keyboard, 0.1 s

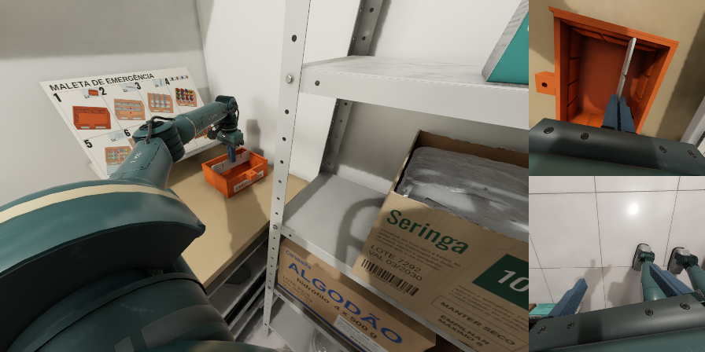R 114 838 -396, 0 100 -1, -89 0 46, 110. L -129 394 672, 0 100 0, -71 0 71, 2. Base. Head 46 35. Camera 1316, 0 58 81, 100 0 0

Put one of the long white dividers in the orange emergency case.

L> f10 x2
